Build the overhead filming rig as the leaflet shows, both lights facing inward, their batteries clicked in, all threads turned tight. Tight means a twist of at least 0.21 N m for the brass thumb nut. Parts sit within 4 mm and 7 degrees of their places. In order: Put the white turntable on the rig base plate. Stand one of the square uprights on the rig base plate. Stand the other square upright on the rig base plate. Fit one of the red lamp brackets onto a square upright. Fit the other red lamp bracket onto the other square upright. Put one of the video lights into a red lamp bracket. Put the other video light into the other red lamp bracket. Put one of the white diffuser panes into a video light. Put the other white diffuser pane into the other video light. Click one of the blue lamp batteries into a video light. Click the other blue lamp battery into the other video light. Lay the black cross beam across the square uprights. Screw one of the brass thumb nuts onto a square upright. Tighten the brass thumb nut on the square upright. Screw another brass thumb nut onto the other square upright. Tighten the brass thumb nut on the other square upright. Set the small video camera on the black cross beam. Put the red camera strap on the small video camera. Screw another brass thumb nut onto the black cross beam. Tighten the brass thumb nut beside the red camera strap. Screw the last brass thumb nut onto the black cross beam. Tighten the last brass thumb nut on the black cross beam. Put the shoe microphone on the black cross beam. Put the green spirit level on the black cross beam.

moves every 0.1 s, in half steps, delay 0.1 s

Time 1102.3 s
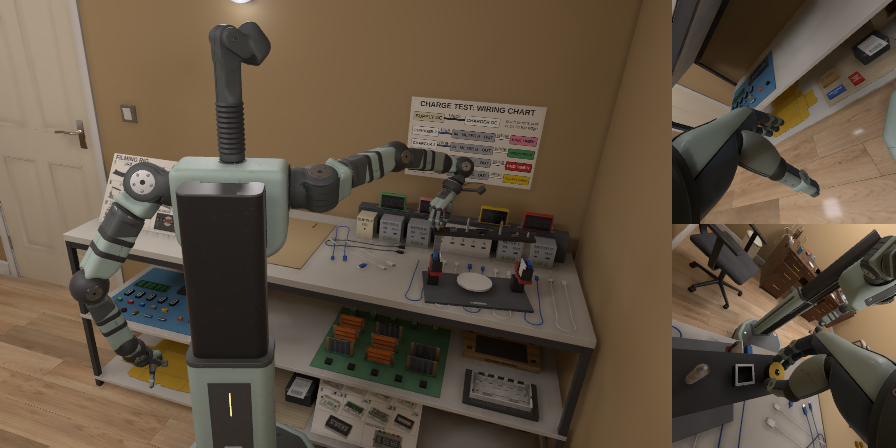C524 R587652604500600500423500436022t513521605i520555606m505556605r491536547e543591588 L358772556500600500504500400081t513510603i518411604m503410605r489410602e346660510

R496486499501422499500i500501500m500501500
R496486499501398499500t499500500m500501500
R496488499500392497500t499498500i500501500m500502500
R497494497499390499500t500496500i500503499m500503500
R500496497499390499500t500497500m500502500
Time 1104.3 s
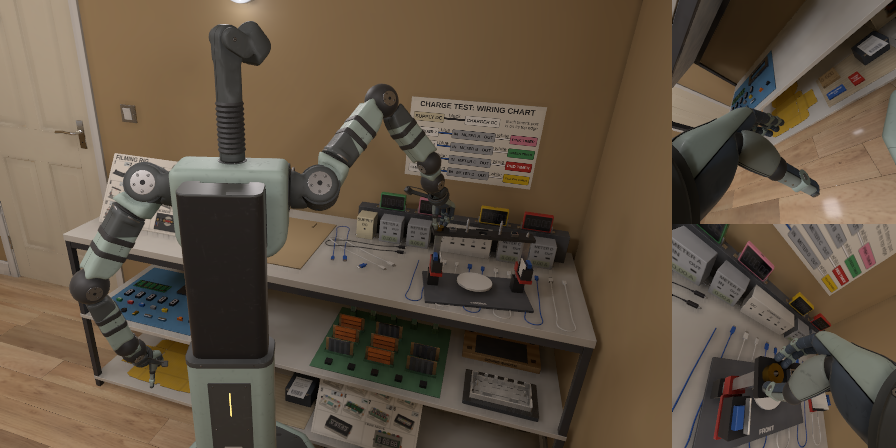C524 R586652604501600500569499572031t512517604i520560606m505561605r491534555e528550576 L358772556500600500504500400081t513510603i518411604m503410605r489410602e346660510

R500500497499502501500t500503501i500495500m500496500
R501500496497504503500t500505501i500494500m500495500
R500498497499506501500t500505500m500495500
R499498499500512500500t500502499m500499499
R499498499500526500500t501510497i499495498m500497498r500500499
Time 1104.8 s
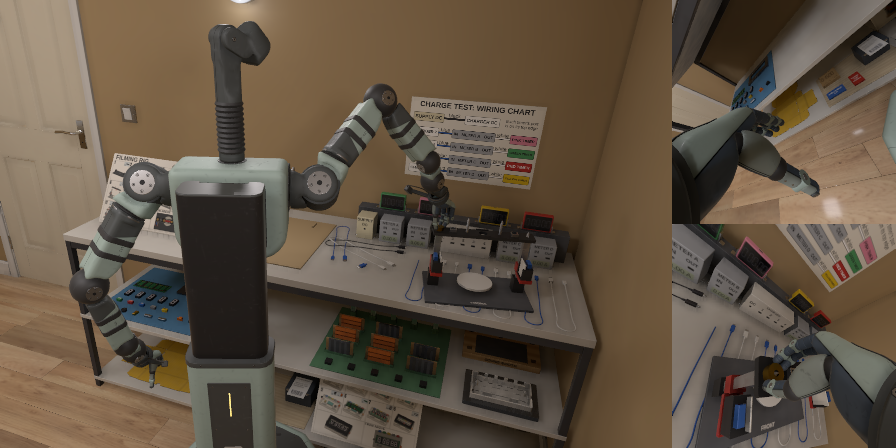C524 R586652603500600499572501569024t512520605i520555606m505556606r491534555e528550577 L358772556500600500504500400081t513510603i518411604m503410605r489410602e346660510

R499498499500544500500t502518495i499491497m500493497r500500497
R499498499500568500500t502522493i498489496m500490496
R496500499500588500500r500500498
R496500499500598500500r500500498
R497500497500600500500t504520494r500500498e455530551
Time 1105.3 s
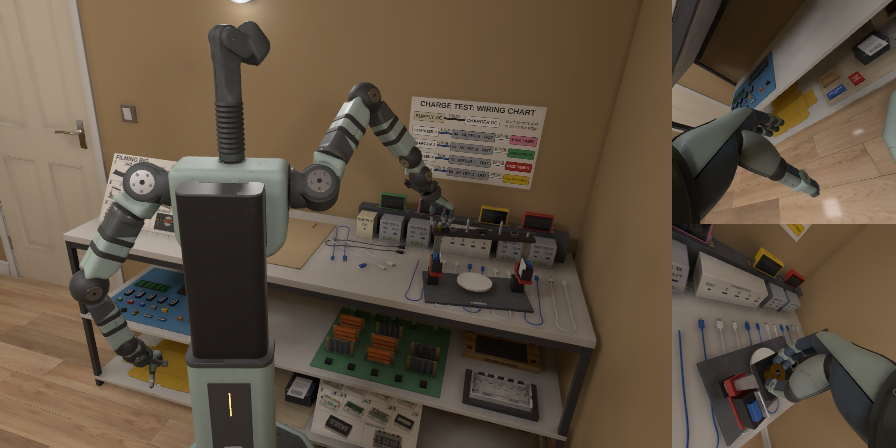C524 R586652604499600500599501511020t511522604i520554605m506556605r491534552e515552588 L357772556500600500504500400081t513510603i518411604m503410605r489410602e346660510

R498500496499602501500r500500498
R498500496499594501500
R497500497500560500500r500501498
R497500497500524500500
hold
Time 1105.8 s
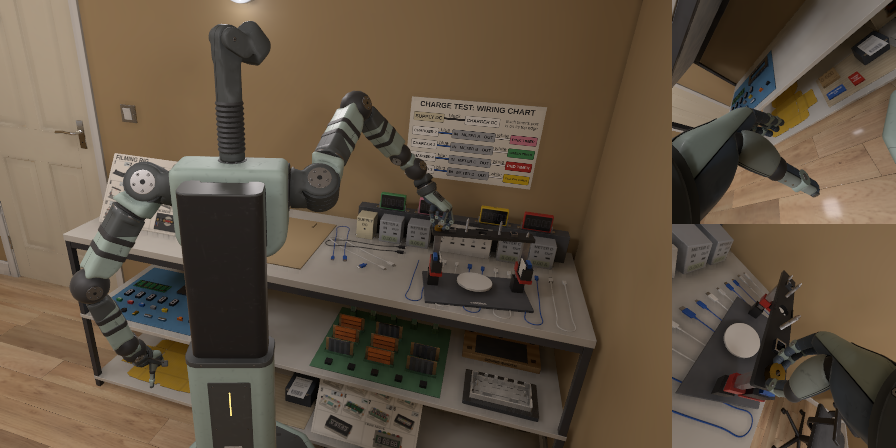C524 R586652604500600500586500450020t511522604i520554605m506556605r491535549e513558594 L358772556500600500504500400081t513510603i518411604m503410605r489410602e347660510

Rm499489496r500501498
R497500497500502500500
R497500497500520500500
R497500497500542500500
R497500497500552500500
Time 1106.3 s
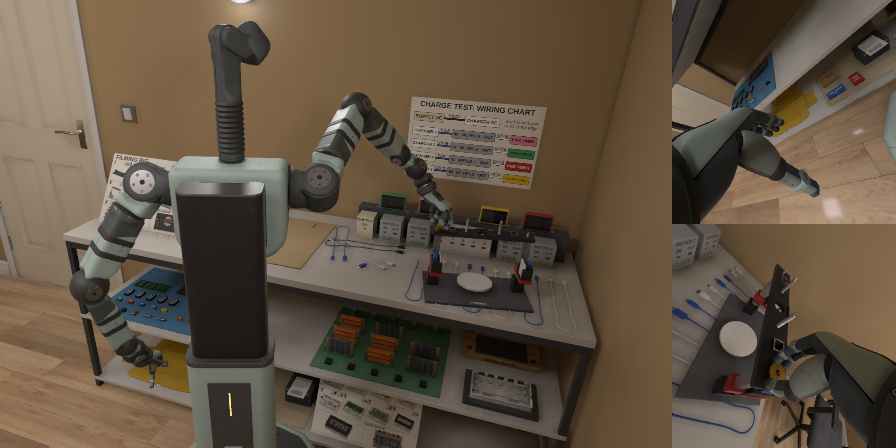C524 R586652603500600500580500441020t512522604i520554605m505556605r491536547e513559595 L358772556500600500504500400081t513510603i518411604m503410605r489410602e347660510

R497500497499554501500
R496500499500554503500
R496500499501554501500t505520494
R496500499500552500500
R494500497500550500500
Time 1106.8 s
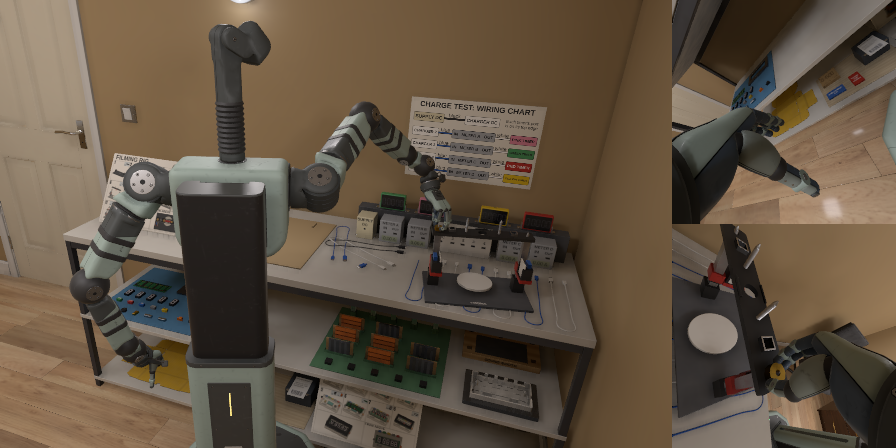C524 R586652603500600500543500410020t511523604i520554605m505556605r491536547e519565596 L358772556500600500504500400081t513510603i518411604m503410605r489410602e347660510

R496500499500532500500
hold
Rt508520494
R494498497
R494500497501504501500
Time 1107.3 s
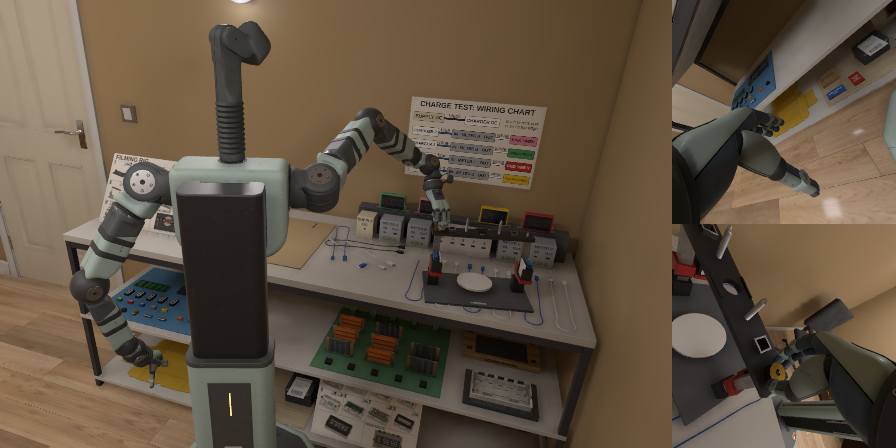C524 R586652603500600499525499403020t510523604i520554605m505556605r491536547e523569596 L358772556500600500504500400081t513510603i518411604m503410605r489410602e347660510

R496500499501520501500
R496498499499538501500
R496498499499546501500t509520494i498489497
R496500499500544500500
R496498499501528501500
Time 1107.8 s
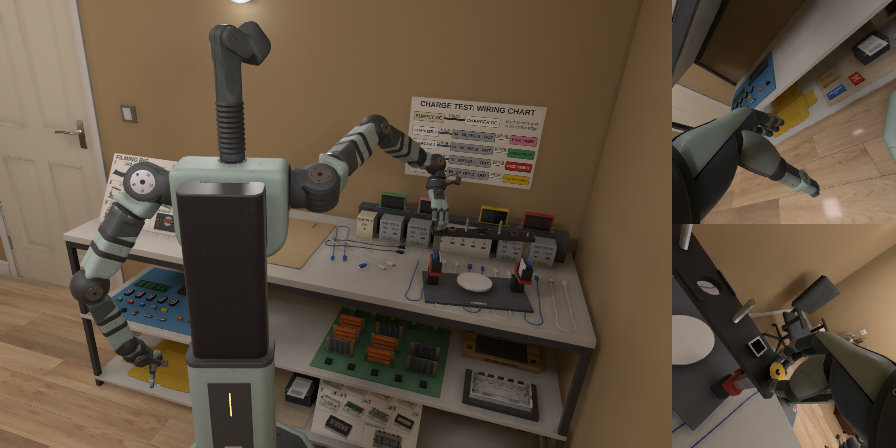C524 R586652604500600499499499400019t510523604i521554605m505556605r491536547e527574596 L358772556500600500504500400081t513510603i518411604m503410605r489410602e347660510

R494498497501512501500
Rt511520494
hold
R496498499500504500500t511518494i497490497m499490496
R496498499500520500500t512517494
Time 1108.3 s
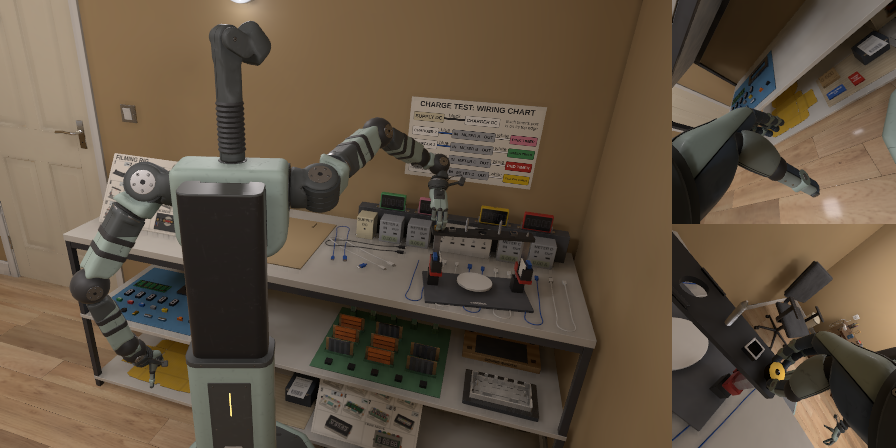C524 R586652604500600499490499400019t510523604i521554605m505556605r491536547e529576595 L358772556500600500504500400081t513510603i518411604m503410605r489410602e347660510

R496500499500538500500t512517495i497491497
R496500499501546501500
R496498499501544501500t512518494i497490496
R494498500501530501500t505518494
Rt498515495m500489496
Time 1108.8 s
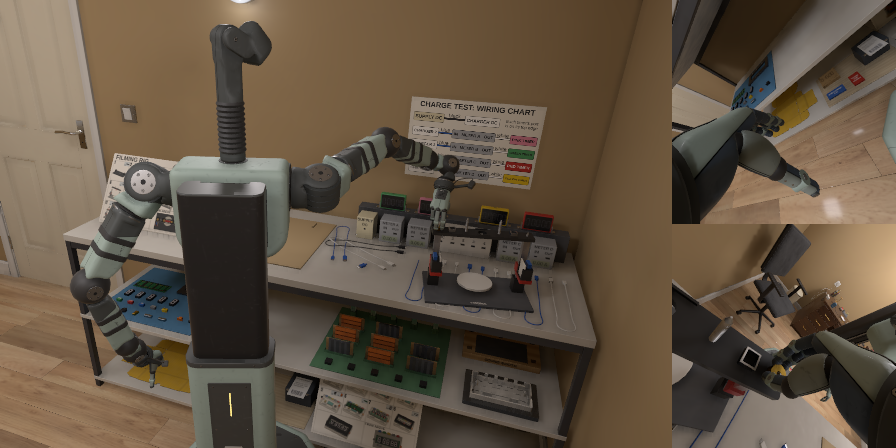C524 R587653603500600499459499409013t522527603i520550604m504555604r491536547e534582594 L358771556500600500504500400081t513510603i518411604m503410605r489410602e346660510

Rt492512495m501492497
Rt492513495i499494498m501491497
R490496505500502500500m500491497
R490496505500518500500t493512496i499495499
R492496506501536501500t493510497m499492498
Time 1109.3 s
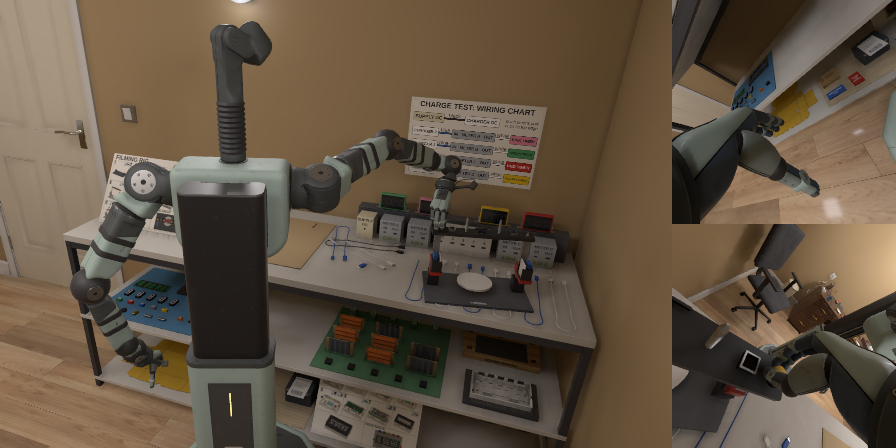C524 R587653603500600499454499411009t522530602i520548604m505555604r491536547e536584593 L358771556500600500504500400081t513510603i518411604m503410605r489410602e346660510

R490496507501544501500t493508498i498497500m500493498
R490496507501542501500t494505499i499500500m500494498
R489498509501528501500t496503499i499501500m500494498
Rt497502500i500501500m499495499
Rt496501500m499496499r500500501
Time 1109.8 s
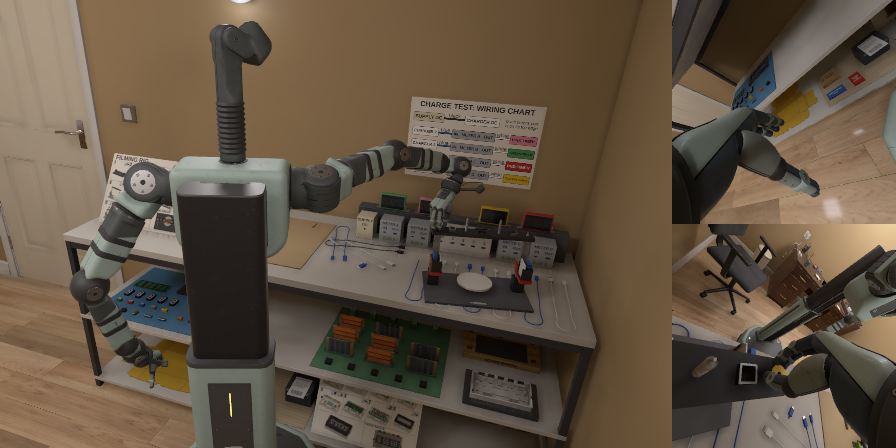C524 R587652603500600499428499430015t520526604i520551605m506557605r491536547e541590590 L358771556500600500504500400081t513510603i518411604m503410605r489410602e346660510

Rr500499502
Rt496502499m500497499
R495498506501490501500t499501500i500499500m500499500r500500499
R493498505501476501500t499500500i499500500m500501500
R493492505501438499500t499499500i500501500
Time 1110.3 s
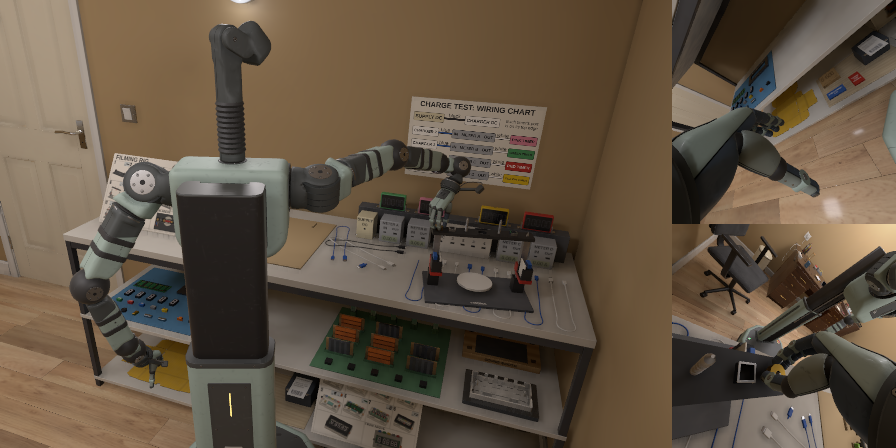C524 R586652603499600499431499428017t521525604i521552605m505557606r491535548e541590590 L358772556500600500504500400081t513510603i518411604m503410605r489410602e346660510

R494486503501402499500m500501500
R494492500501384499500t498499500i500500499m500502500
R496502496501386499500t498498500i499500499m500503500
R498504496500426500500t496495500i499504499m500504500r500499502
R500502497500470500500t492495500i499504499m500502500r500499504
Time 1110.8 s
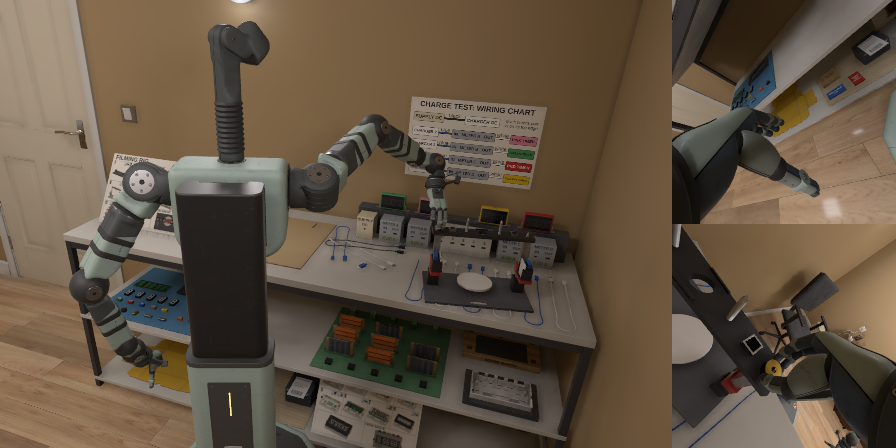C524 R585652604500600499511500401027t520520604i521558605m505561606r491535547e526572596 L357772556500600500504500400081t513510603i518411604m503410605r489410602e346660510

Rt491496500i499504500r500500505
Rt495499500i499502500r500499505
Ri500500501r500499504
Ri500499500r500499503
hold
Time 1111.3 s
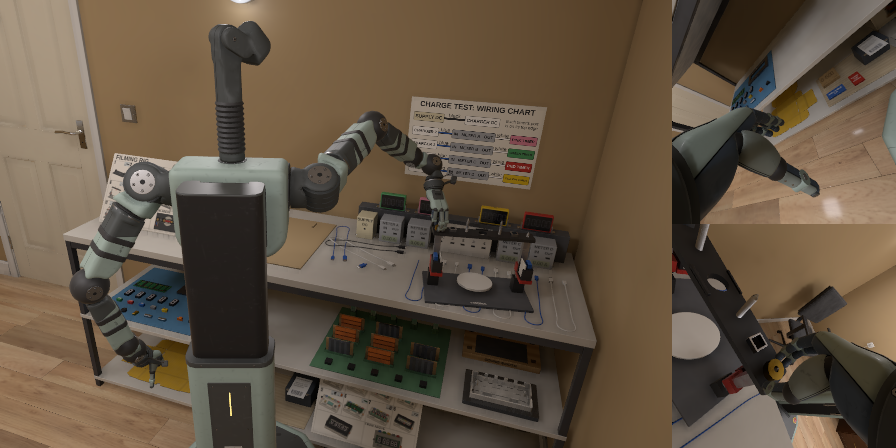C524 R585652604500600499514499401032t513517604i520562605m505561606r491534554e525572596 L358772556500600500504500400081t513510603i518411604m503410605r489410602e346660510

R501498496
hold
hold
hold
hold
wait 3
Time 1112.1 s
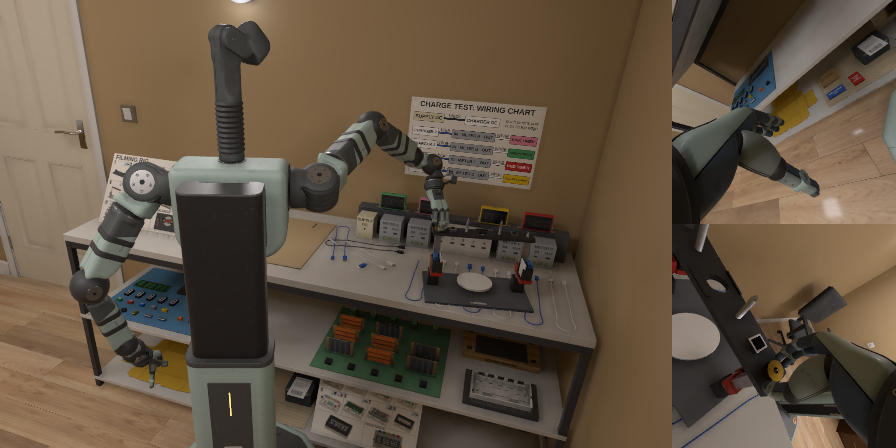C524 R586652603500600499514499401031t513518604i520561605m505561606r491533555e525572596 L358772556500600500504500400081t513510603i518411604m503410605r489410602e347660510

hold
Rt500502500i500499500m500497499
Rt500505500i500496500m500494499
R499498499503506500500
R499498499503512500500t500504500i500496500m500495500
R499498499500526500500i500499500m500499500
R499498499499540501500t501511497i499496499m500496498r500501499
R500500500500546500500t502519494i499492498m500493497r500500497
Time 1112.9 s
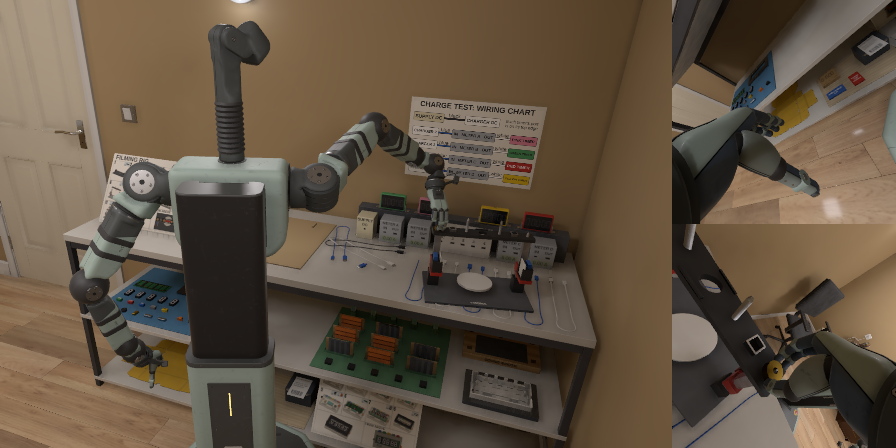C524 R586652604500600500504500400023t513521605i520558605m505556605r491533555e527573596 L358772556500600500504500400081t513510603i518411604m503410605r489410602e346660510

R501498499500546500500t502514496i499493498m500494498e527530492
R500498497500546500500t504513496i499492498m500492497r500500498
R500498497500546500500t506515496i499491498m499491497r500500498
R500498497500546500500t507517495i498490498m499490497r500500498
R500498497501544501500t509519494i498490497m499490496r500500498
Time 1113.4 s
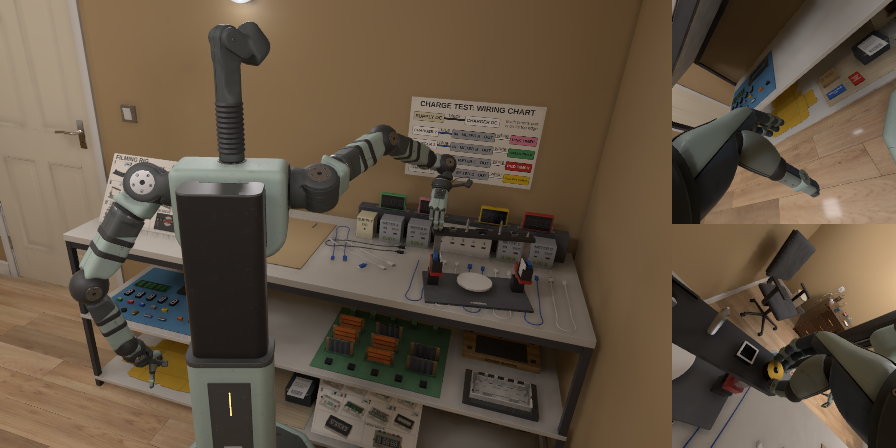C524 R586652604500600500459500409019t508524604i521556605m505555605r491534551e536584593 L357772556500600500504500400081t513510603i518411604m503410605r489410602e346660509

R500498497501528501500t511520494r500501498
R499498499t513520494r500501498
Rt514520493r500501498
Ri497489497r500501498
Rt512517494i497487496m500494497
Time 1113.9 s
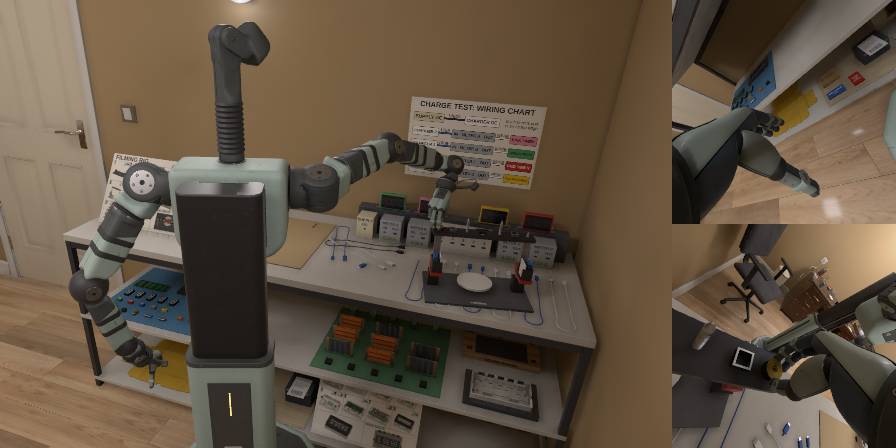C524 R585652604499600500445500417016t509526603i521557605m504552604r491535548e538586592 L357772556500600500504500400081t513510603i518411604m503410605r489410602e346660510

hold
Rt506508498i499493498m500497499
Rt499500500i501500500m500500501r500500501
Rt500499500m500501500
Ri500501500
Rt502500500m500501500
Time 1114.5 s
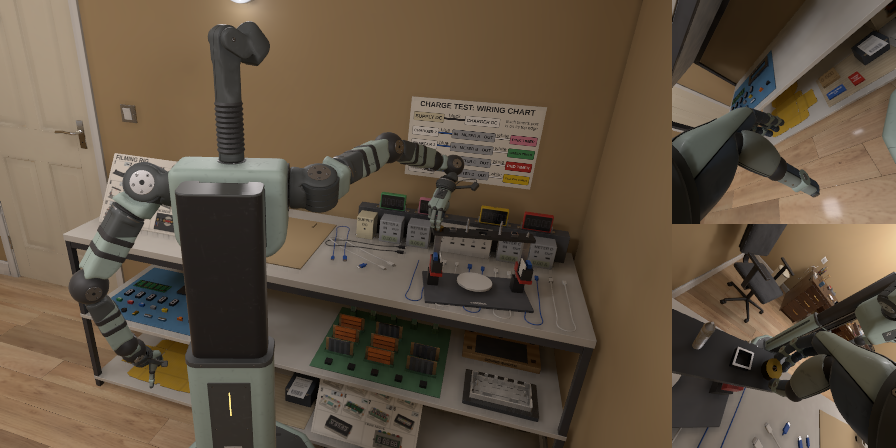C524 R586652604499600500444500417020t508525604i521560605m504554604r491536548e538586592 L357772556500600500504500400081t513510603i518411604m503410605r489410602e346660510

Rt502499500i499501500m500501500
Rt502496500i500504500m500504500
Rt501495500i500505500m500504500
Rt500497500i500503500m500504500
Rt500499500i500499500m500502499
Ri500497500
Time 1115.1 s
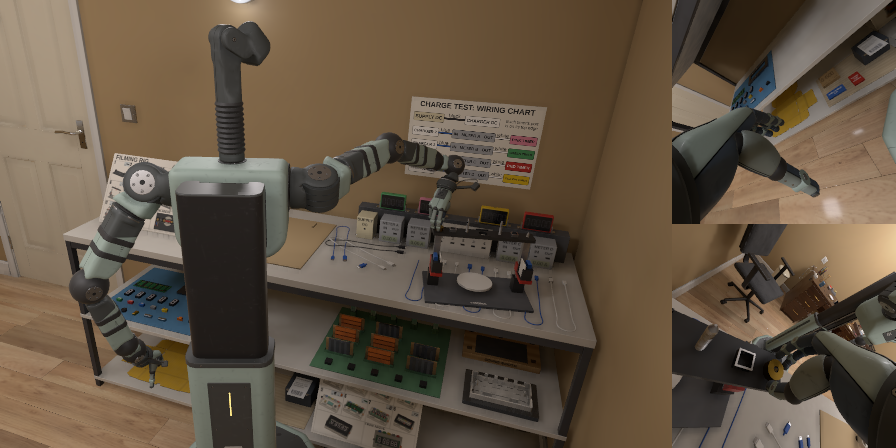C524 R586652604500600500444500417029t509520604i521565605m504559604r491536548e538586591 L358772556500600500504500400081t513510603i518411604m503410605r489410602e346660510

Rt502498501m501501501r500499503
Ri499498500r500499504
Rt502498501m501501501r500499505
Rt502499500r500499504
hold
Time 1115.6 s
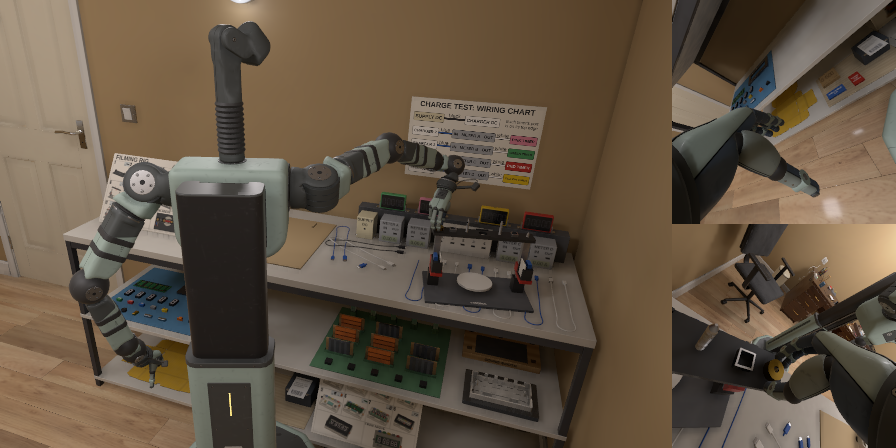C524 R586652604500600500445500417030t511518605i520561605m505560605r491534552e538586592 L358772556500600500504500400081t513510603i518411604m503410605r489410602e346660510

Rr500500502
hold
R497498500
hold
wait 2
R499484499t500496500i500503500m500504500
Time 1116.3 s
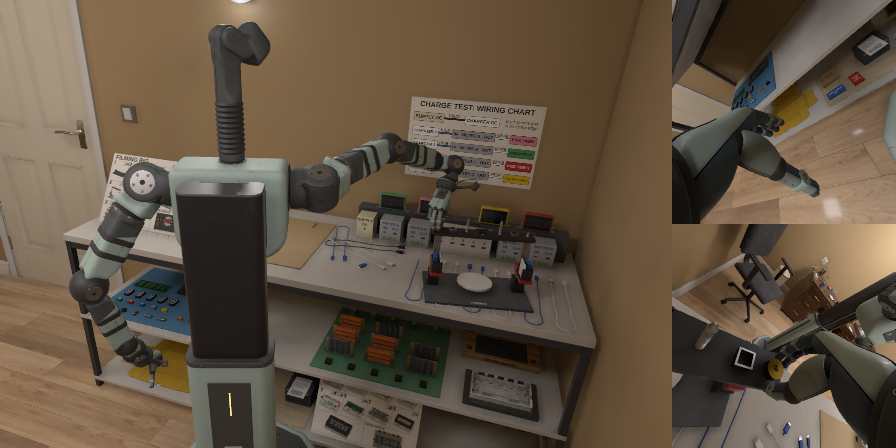C524 R586652604500600500445500417030t512518604i520561605m505561605r491534555e538586592 L358772556500600500504500400081t513510603i518411604m503410605r489410602e346660510

R499468499t500494500i500505500m500506500
R496452499t500495500
R497446497
R497448497i500501500
R497460497
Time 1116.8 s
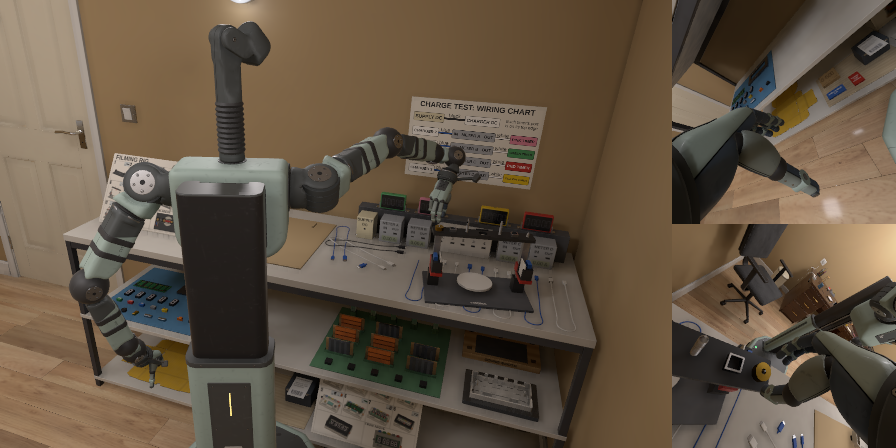C524 R586644605500600500445500417041t512513604i520566606m505566605r491534555e536582592 L358772556500600500504500400081t513510603i518411604m503410605r489410602e346660510

R499478499
R499492499
hold
hold
B501500501
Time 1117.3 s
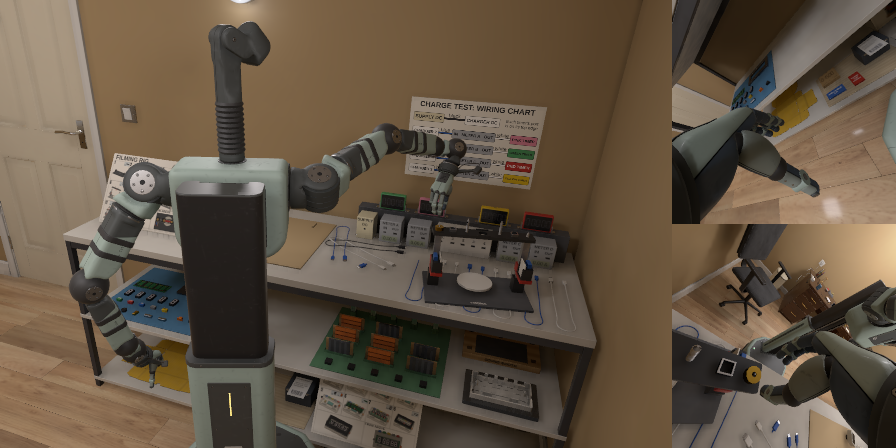C524 R586639605499600500445500417041t512512604i520566606m505566605r491534555e536579592 L358772556500600500504500400081t513510603i518411604m503410605r489410602e346660510

B505502510
R499498499 B513505526
B523508543
B530510556
B534512564
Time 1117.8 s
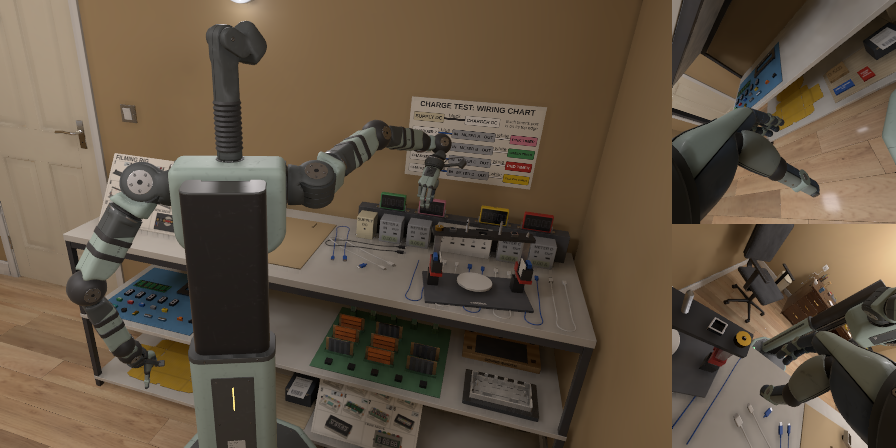C524 R572639629499600501454500411041t512512604i520566606m505567605r491534555e523579611 L351771555500600501515501401081t513510603i518411604m503410605r489410602e344660508

B534513565
B531512559
B525509549
B517506533
hold
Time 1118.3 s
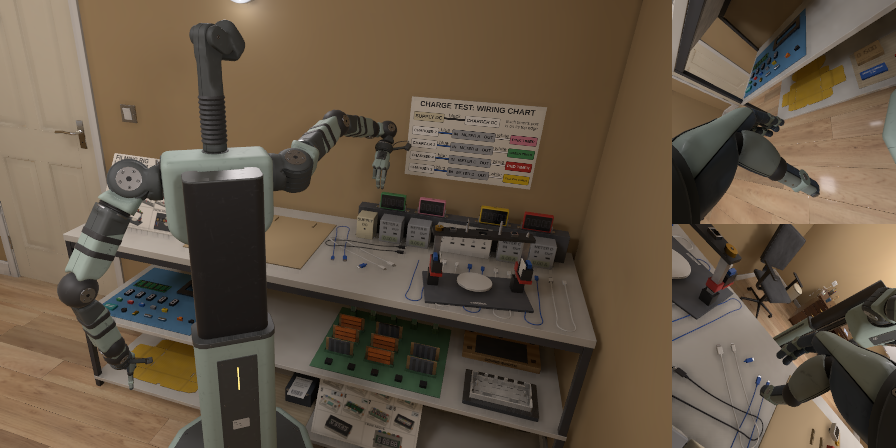C524 R542639667500600500472500404041t512512604i520566606m505567605r491534555e500579637 L338772553500600500533500406081t513510603i518411604m503410605r489410602e342660505

hold
hold
R496502500500488500500 B501500501
R481504511500472500500
R464510518499454498500
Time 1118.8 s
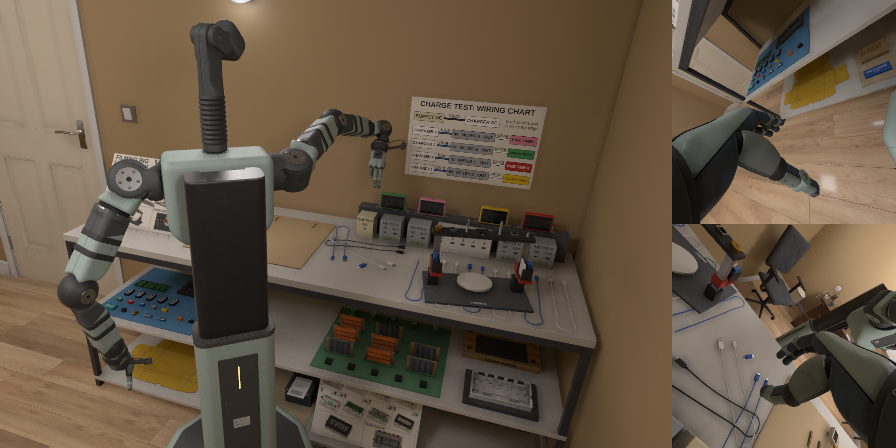C524 R540639668499600500479500402041t512512604i520566606m505567605r491534555e496579641 L338771552500600501535501406081t513510603i518411604m503410605r489410602e342660504

R455512518501442497500
R451516518502436499500
R445518521500434500500
R441522526500432500500
R438524528502432499500
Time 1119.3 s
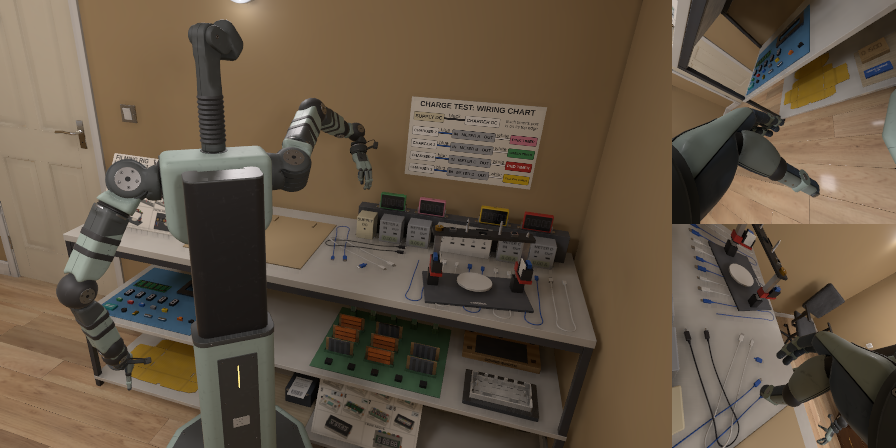C524 R527644675500600500533500406041t512512604i520566606m505567605r491534555e480571643 L338772552500600500535500406081t513510603i518411604m503410605r489410602e342660504

R436524529502434499500
R433524528500432500500
R433526528500432500500
R432526529502434499500
R430528530502434499500
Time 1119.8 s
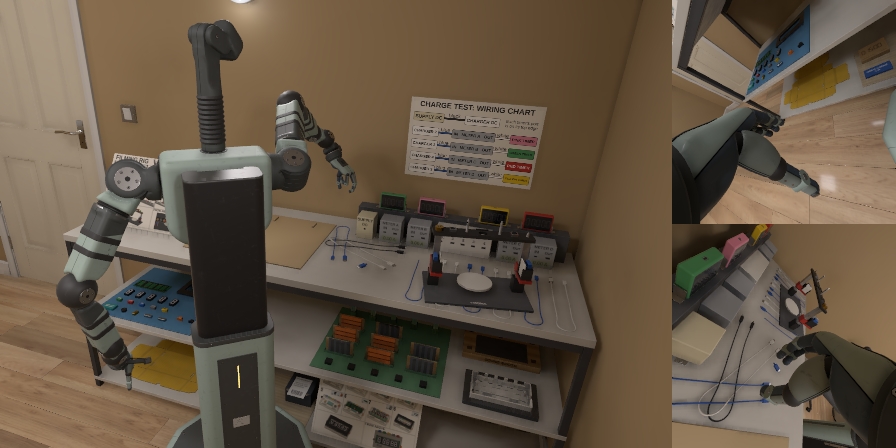C524 R508652684500600500586500448041t512512604i520566606m505567605r491534555e460565640 L338772552500600500535500406081t513510603i518411604m503410605r489410602e342660504

R428528531500432500500
R426530532500432500500e440504488
R426530532503434501500e442508487
R425532533501434502500
R423532534500434500500
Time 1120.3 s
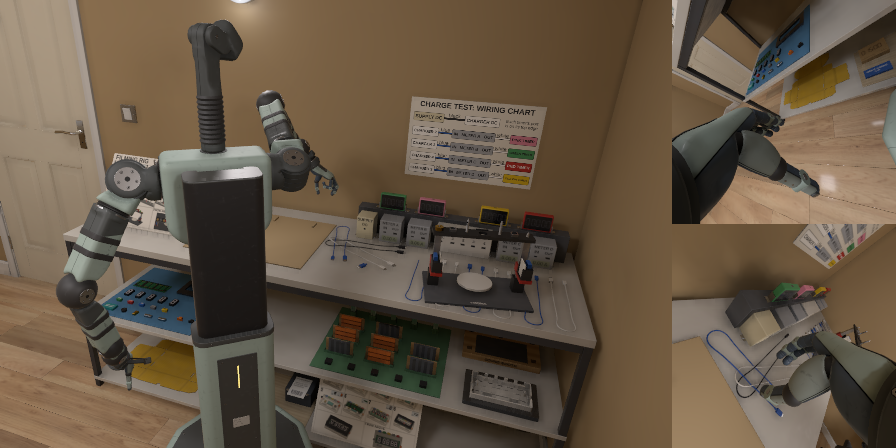C524 R490659692500600500600500502041t512512604i520566606m505567605r491534555e447566637 L338772552500600500535500406081t513510603i518411604m503410605r489410602e342660504

R421532535502432499500
R421532535502432499500
R419534536500432500500
R418536537501432502500
R416538538501434502500
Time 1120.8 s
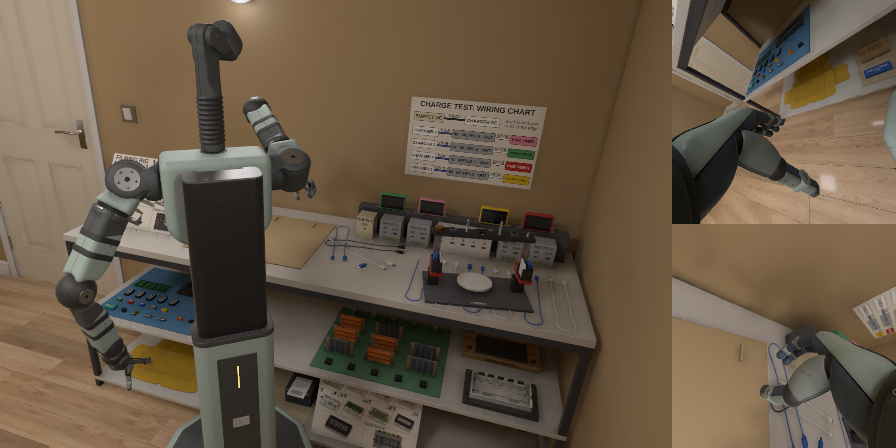C524 R469669702500600500580500561041t512512604i520566606m505567605r491534555e437571635 L338772552500600500535500406081t513510603i518411604m503410605r489410602e341660504

R418538537503434501500
R416540538502432499500
R415542536500432500500
R418544537501434502500
R418546537501434502500
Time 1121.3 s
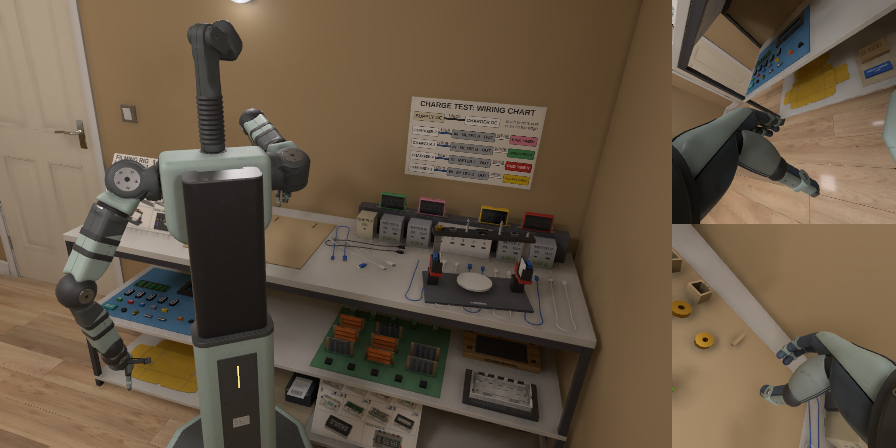C524 R446680712500600500529500596041t512512604i520566606m505567605r491534555e433580637 L338772552500600500535500406081t513510603i518411604m503410605r489410602e341660504

R424550536501436502500
R432550531501442502500
R452546525501460502500
R466540517500480500500
R482532508500492500500
